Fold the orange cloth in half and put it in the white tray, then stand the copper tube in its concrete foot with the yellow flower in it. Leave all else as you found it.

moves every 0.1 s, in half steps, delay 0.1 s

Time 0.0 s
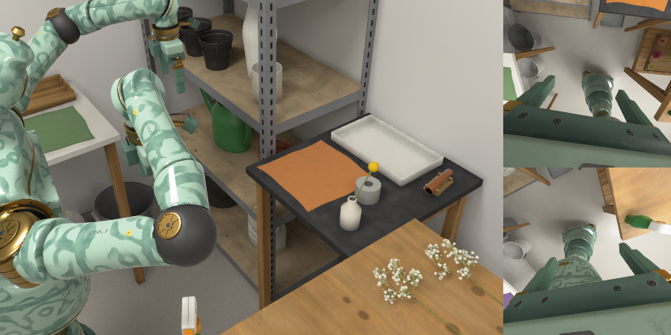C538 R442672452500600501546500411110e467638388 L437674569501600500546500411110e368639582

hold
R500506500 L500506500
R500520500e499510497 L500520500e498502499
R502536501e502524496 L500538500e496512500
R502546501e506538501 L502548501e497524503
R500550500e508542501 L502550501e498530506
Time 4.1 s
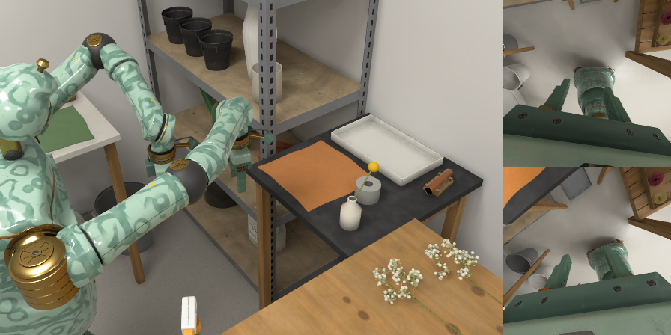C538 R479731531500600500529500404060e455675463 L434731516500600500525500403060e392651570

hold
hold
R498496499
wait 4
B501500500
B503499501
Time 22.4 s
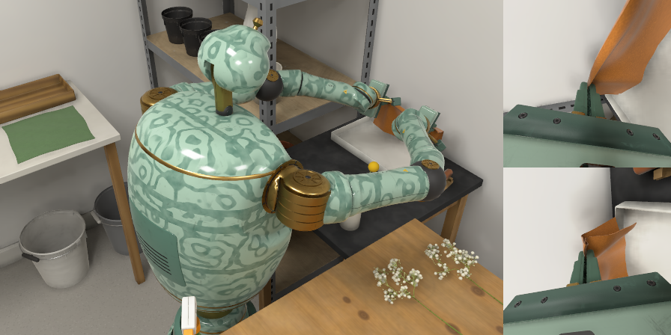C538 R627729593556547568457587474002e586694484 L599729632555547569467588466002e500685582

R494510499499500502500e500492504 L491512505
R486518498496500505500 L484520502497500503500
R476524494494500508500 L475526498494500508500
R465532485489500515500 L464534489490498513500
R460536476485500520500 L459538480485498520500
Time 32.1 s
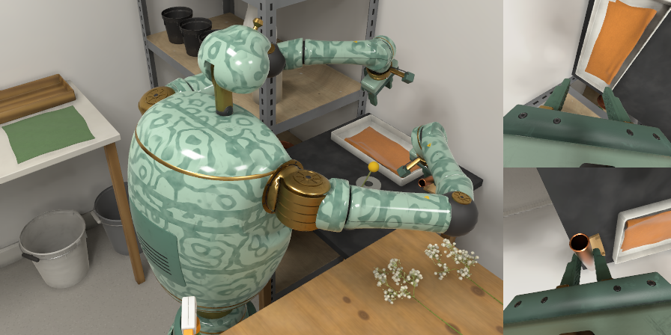C538 R615742542527590534442487580023e593691452 L586706601523585547433549444059e501664577

R426456408484522548500
R426456409484522548500
R428458425487522546500
R434466452487522546500
R443474491487522546500
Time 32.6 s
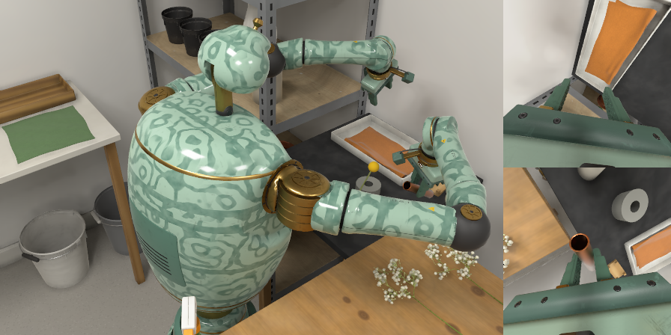C538 R595731519493597521467478592023e591685436 L586706601523585547433549444059e501664577

R452482531487524546500
R458490562487526546500
R461494577487526546500
R463494582487526546500
R462492584487526545500
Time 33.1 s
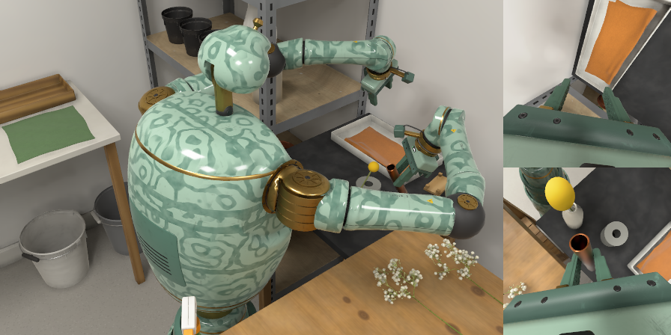C538 R582727528455588515498483598023e593688449 L586706601523585547433549444059e501664577

R465496581489524541500
R469502572491522537500
R476510555494518530500
R485518535496514520500
R492520518498508510500
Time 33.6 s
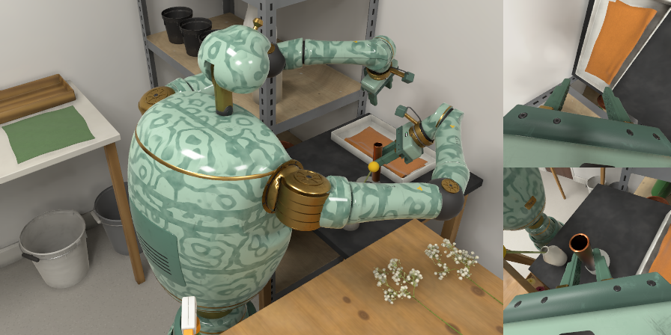C538 R574727548429568518522498597023e591695469 L586706601523585547433549444059e501664577

R498516506
R500508500
hold
R498500499
hold
hold
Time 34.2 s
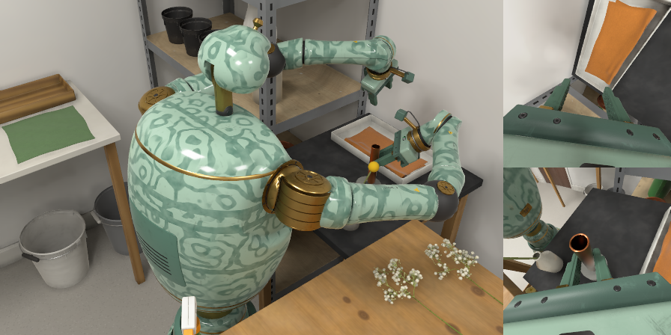C538 R573731550426565520526500597023e590698471 L586706601523585547433549444059e501664577

R498500499
R498506499
R497508501
R497510501
R497510501502500501500
R497510501
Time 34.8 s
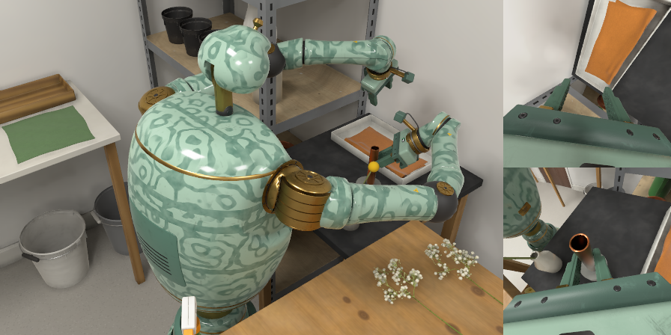C538 R573733550426565520526500597023e589699471 L586706601523585547433549444059e501664577

R497510501
R497514503
R500500500
R500498500
hold
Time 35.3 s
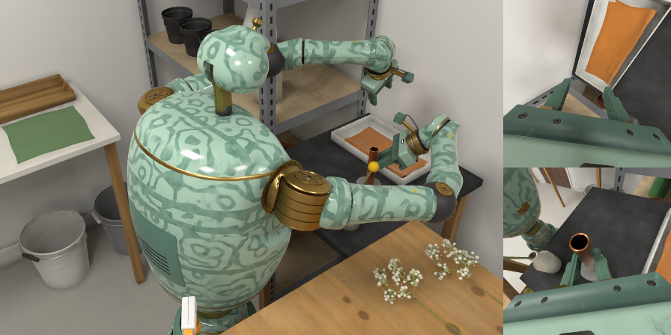C538 R573733551426564520526499597023e589699472 L586706601523585547433549444059e501664577

hold
hold
hold
R497496501
R497494501
R498490499
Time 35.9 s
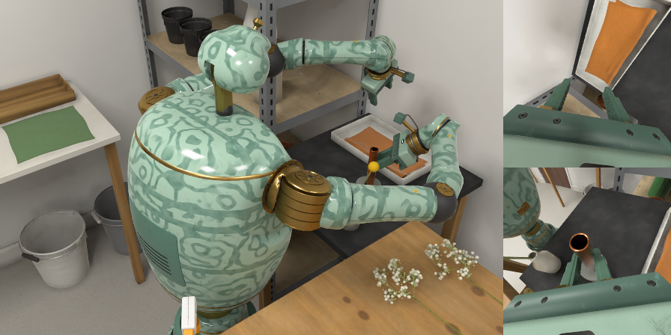C538 R573733551426564520526499597023e589699471 L586706601523585547433549444059e501664577

R498488499
R500490500
R500492500
hold
hold
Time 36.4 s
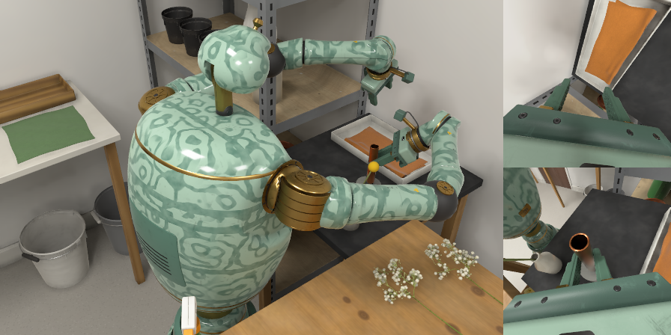C538 R573731551426564520526499597023e590698472 L586706601523585547433549444059e501664577

hold
R498500499
R498506499
R498510499
R498510499499500502500
R498510499
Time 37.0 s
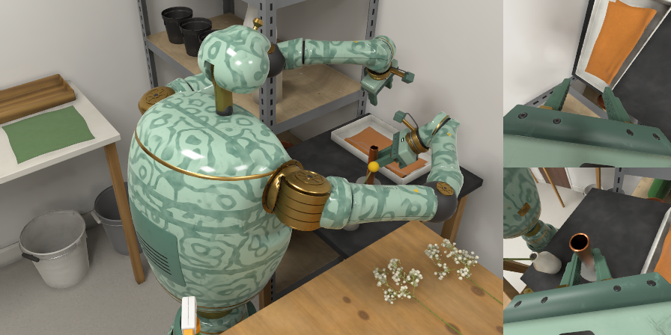C538 R572732551426564520526499597023e589699472 L586706601523585547433549444059e501664577

R500510500
R500510500
R500510500
R501512498501502498500
R501512498
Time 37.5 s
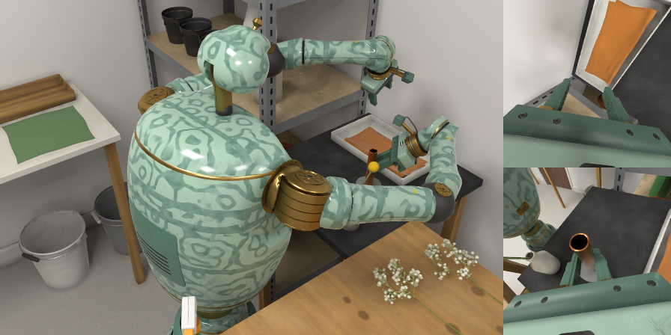C538 R572735551425563520526500597023e589700472 L586706601523585547433549444059e501664577

R501510498
R503510499
R503510499
R501510498
R501510498
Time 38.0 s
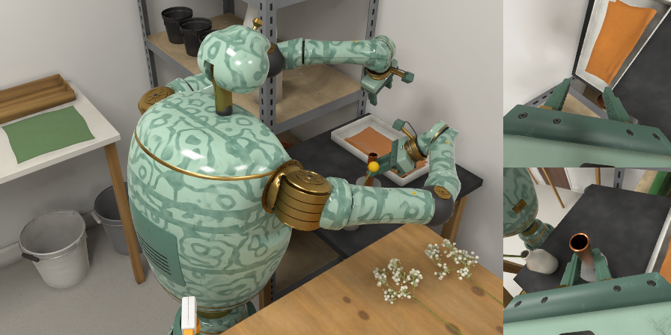C538 R572738551425563521526499596023e589702472 L586706601523585547433549444059e501664577

R501510498
R500512500
R500512500
R501510498
R501510498
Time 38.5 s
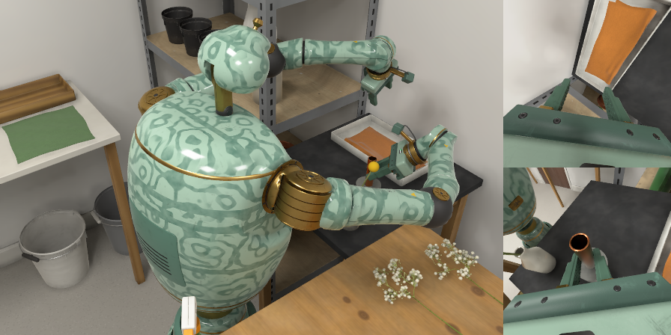C538 R572742551425563521526499596023e588703472 L586706601523585547433549444059e501664577

R501510498
R501510498
R500510500
R500514500
hold
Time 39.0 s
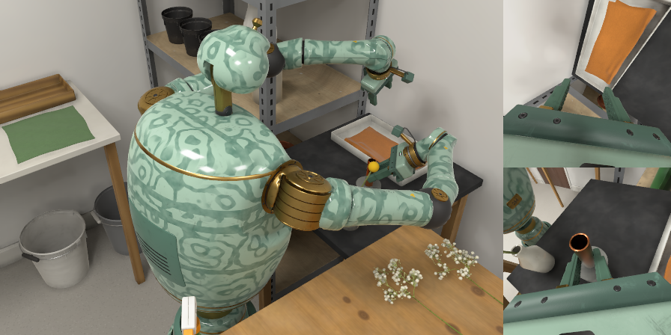C538 R572743551425563521527499596023e588704472 L586706601523585547434549444059e501664577

R500500500500500500500
hold
hold
hold
hold
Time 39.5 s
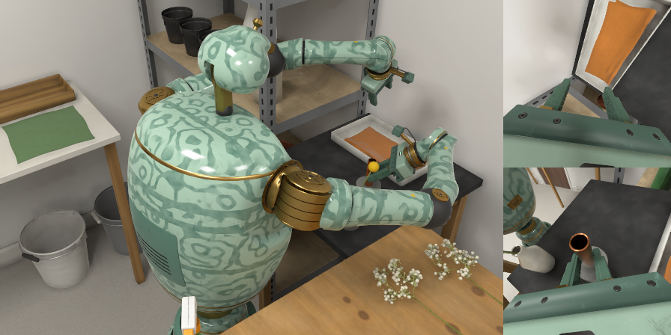C538 R572743551425563521527499596023e588704472 L586706601523585547433549444059e501664577

hold
R500500500499500497525
hold
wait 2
R501496498
R508488497
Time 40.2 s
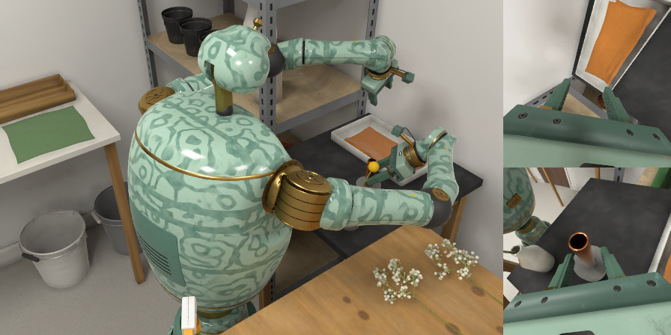C538 R572743551426564521527499596048e588704472 L586706601523585547433549444059e501664577

R518474494
R530458491
R540444489
R544440488
R540446489
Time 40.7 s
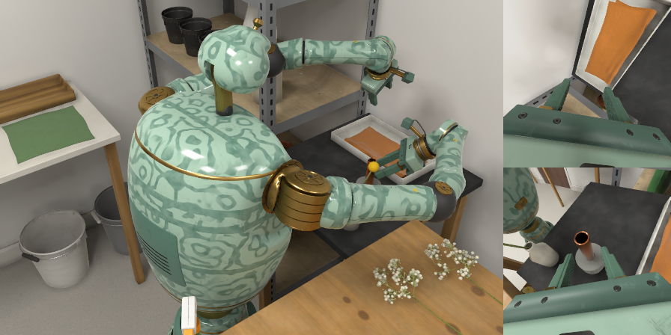C538 R579735549426564521527499596048e589698472 L586706601523585547433549444059e501664577

R525462491
R513478495
R505490498
hold
hold
